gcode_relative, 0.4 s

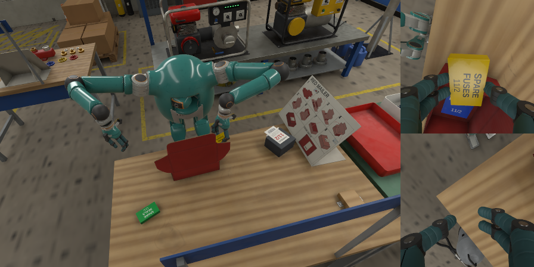R 381 -373 967, 1 0 -100, 45 89 0, 32, tips 0 -25 145, 12 24 147, -12 24 146. L 396 148 926, 7 -16 -98, 92 39 0, 46, tips 0 32 145, 12 -32 147, -12 -32 146. Base. Camera 1159 2 1812, -68 4 -73, 14 99 -8

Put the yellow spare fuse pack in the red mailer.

T1 G91 G1 X0.0 Y0.0 Z0.0 A0.0 B0.0 C0.0 S31.6
T2 G91 G1 X28.8 Y-83.2 Z1.4 A-0.7 B-0.9 C-13.3 S31.6
